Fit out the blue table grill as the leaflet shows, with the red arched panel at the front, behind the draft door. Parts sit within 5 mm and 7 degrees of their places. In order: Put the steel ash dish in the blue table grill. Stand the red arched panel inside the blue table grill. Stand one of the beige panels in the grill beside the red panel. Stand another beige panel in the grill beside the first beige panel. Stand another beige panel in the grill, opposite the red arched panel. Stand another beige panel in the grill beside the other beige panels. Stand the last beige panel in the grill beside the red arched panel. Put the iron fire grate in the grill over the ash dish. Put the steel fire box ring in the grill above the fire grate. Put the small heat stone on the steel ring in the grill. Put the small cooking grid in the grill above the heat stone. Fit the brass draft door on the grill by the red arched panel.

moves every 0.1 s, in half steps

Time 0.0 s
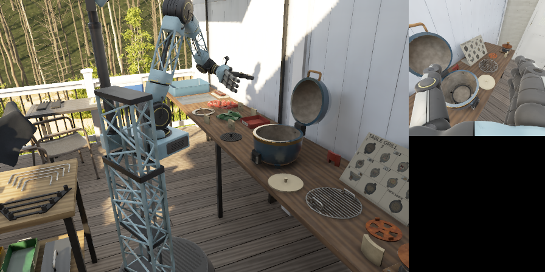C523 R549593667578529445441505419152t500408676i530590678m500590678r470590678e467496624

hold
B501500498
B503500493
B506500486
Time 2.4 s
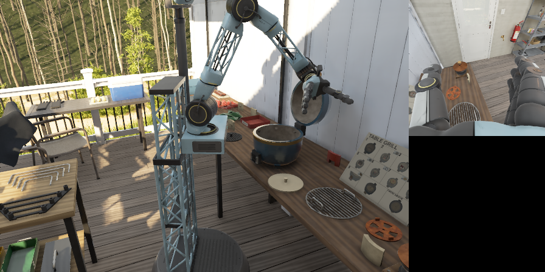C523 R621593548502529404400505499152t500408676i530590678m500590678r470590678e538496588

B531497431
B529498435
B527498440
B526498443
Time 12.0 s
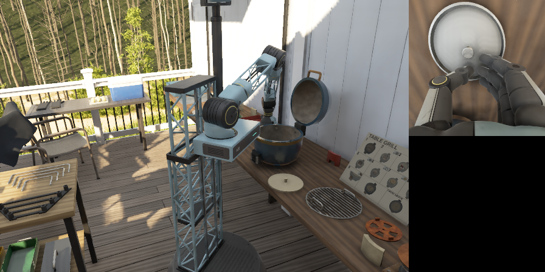C523 R606717746505600502596495529006t500482676i530512678m500511678r470518678e591562668

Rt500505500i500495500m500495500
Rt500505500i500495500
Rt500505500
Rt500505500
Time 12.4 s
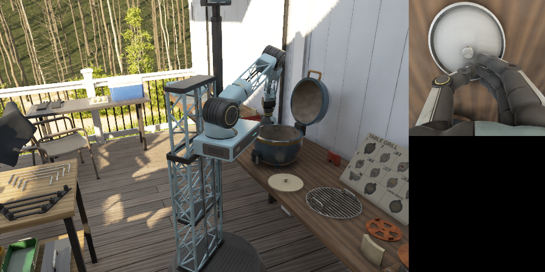C523 R606717746505600502596494528000t500487676i530507678m500508679r470518679e591562668

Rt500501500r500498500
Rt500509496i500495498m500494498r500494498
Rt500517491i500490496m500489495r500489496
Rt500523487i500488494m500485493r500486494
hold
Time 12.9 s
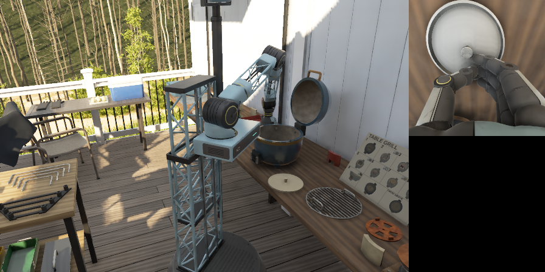C523 R607717746506600502596494529000t500492674i530497674m500509678r470510675e590562668

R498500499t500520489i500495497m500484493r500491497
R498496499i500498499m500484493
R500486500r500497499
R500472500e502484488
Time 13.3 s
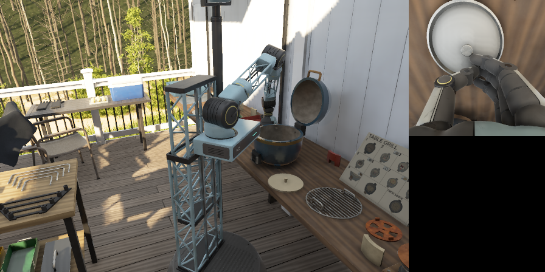C523 R606715746506600502596494529000t500494673i530494672m500511679r470503673e590561668

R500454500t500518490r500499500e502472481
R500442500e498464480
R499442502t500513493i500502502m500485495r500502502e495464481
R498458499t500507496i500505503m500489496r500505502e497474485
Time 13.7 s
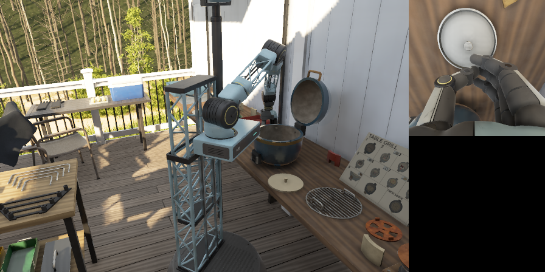C523 R606704746506600502596494529000t500494673i530495673m500511679r470504674e590555664

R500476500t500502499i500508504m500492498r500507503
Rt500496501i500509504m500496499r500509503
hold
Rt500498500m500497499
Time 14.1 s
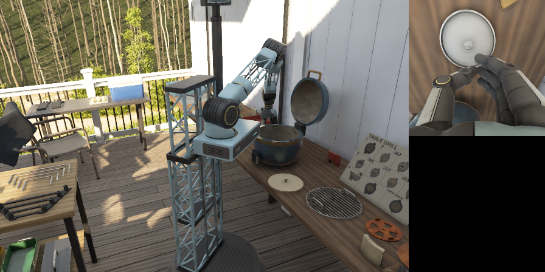C523 R606702746506600502596494529000t500489675i530504677m500510679r470513677e589553663

R500498500500502500500i500502501m500498499
R497488510500512500500t500494500i500507501m500504500r500505501
R493478522500524500500t500485501i500517501m500512500r500512501
R486480540500538500500t500479501i500523501m500521500r500516501
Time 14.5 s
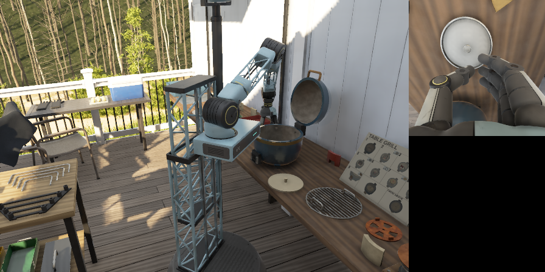C523 R606700748506600501598494520006t500484675i530511678m500513679r470518678e588552664

R479492549500548500500t500482501i500520500r500513500
R469516539498548499500t500489500m500512500
R461534520498542499500
R468536502501530498500
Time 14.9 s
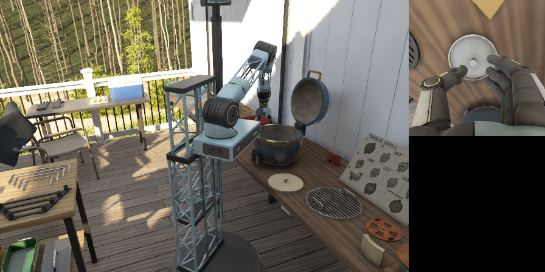C523 R598704756506600498598494483041t500467676i530530678m500531679r470530678e579556673

R481526495501520498500m500500499
R491514495t500501500
Rt500501500
hold
hold
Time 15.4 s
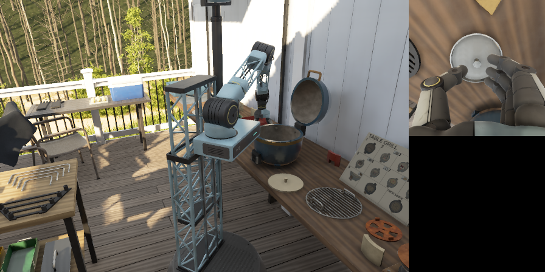C523 R597706756506600498597493477040t500467676i530530678m500531678r470531678e577557676

hold
R500518500
R497536500t500501500i500498500m500499500r500498500e511526506
R497542500t500502500i500499500r500499500e511530509
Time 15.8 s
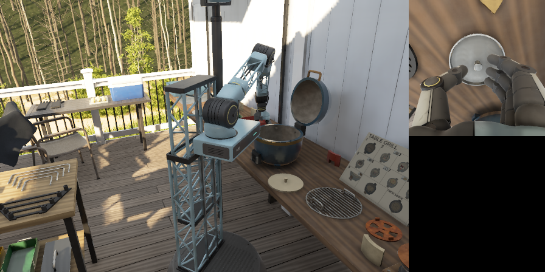C523 R596711756506600498597494477040t500468676i530530678m500530678r470530678e578559677

R500536500t500507498i500496499m500497499r500496499e504526511
R498528499t500501500i500499500m500501500r500499500
R497522498t500504499i500497499m500498499r500497499
R501510498t500498501i500501501m500499501r500501501
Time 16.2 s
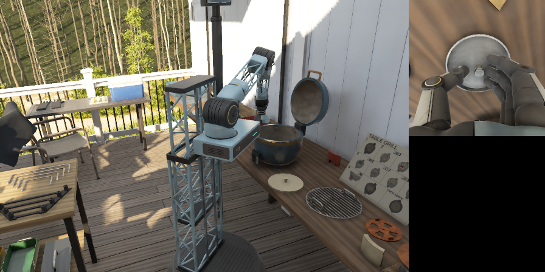C523 R596717756506600498597494477035t500471675i530527678m500529677r470527677e578564679

hold
Ri500501500
Rt500500501i500498500m500499500r500498500
R498504499500500500500t500504501i500494500m500495500r500494500
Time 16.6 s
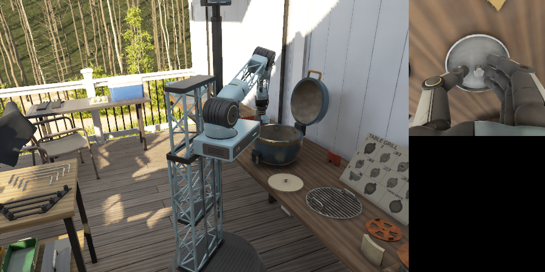C523 R597717756506600499597494477034t500471675i530528678m500528678r470528678e579564678

Ri500495500m500494500
Rt500504501i500495500r500494500
R501504498t500505500i500494500m500498500r500494500
Rt500506500m500500499r500494500
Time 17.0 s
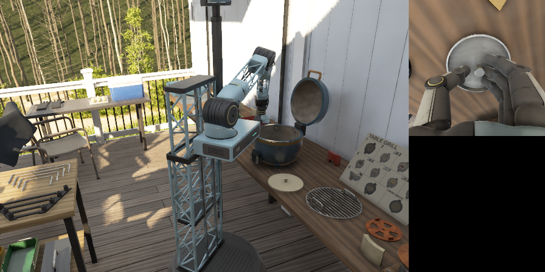C523 R596717756505600499597494477026t500475676i530521678m500524679r470521678e579564678

Rt500506500i500494500r500494500
Rt500505500i500494500r500494500
Rt500505500i500494500r500494500
Rt500505500i500494500r500494500
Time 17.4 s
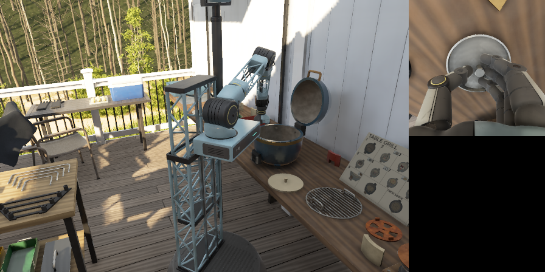C523 R596717756505600499597494477022t500480676i530514678m500525678r470514679e579564678

Rt500505500i500494500r500494500
Rt500505500i500494500r500494500
Rt500505500
Rt500505500
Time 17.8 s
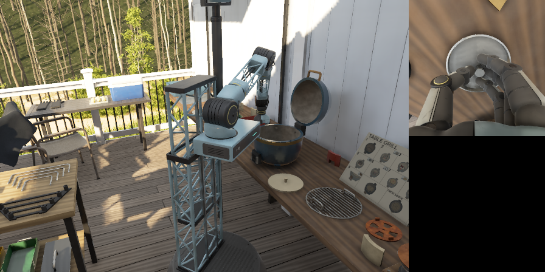C523 R596717756506600499597494477017t500485676i530508678m500525678r470507679e579564678

Rt500501500r500498499
Rt500508497i500495498m500495499r500494498
Rt500516491i500490495m500490497r500490495
Rt500523488i500487494m500486496r500487494
Rt500519489m500485495r500491495
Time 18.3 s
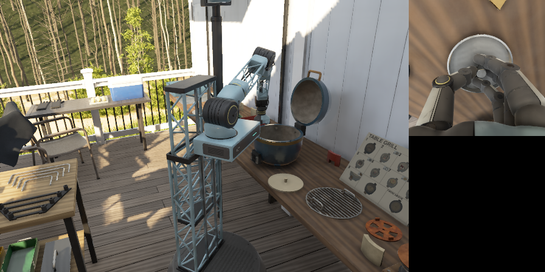C523 R596717756506600498597494477011t500491673i530499674m500525678r470498674e579564679

R500496500t500517492m500483495
R500494500m500481494r500498499
R500486500r500499500
R500472500i500499500m500480494r500499500
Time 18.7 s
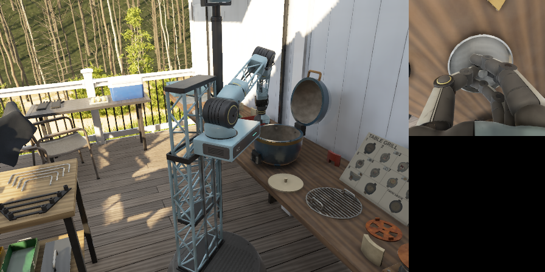C523 R596716756506600498597494477010t500493673i530494672m500527678r470493672e578563678

R500452500m500479493r500499500
R498438499
R498442499
R500456500
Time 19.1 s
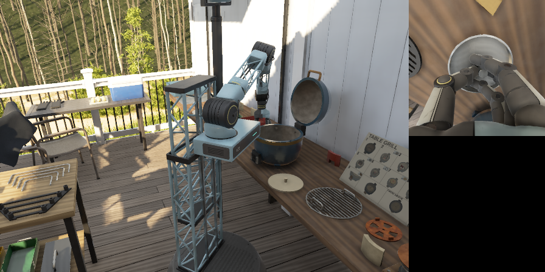C523 R596705756506600499597494477010t500494673i530493672m500527678r470492672e577556675

R501476498
R501492498
hold
Rt500514493i500499500m500478493r500499500
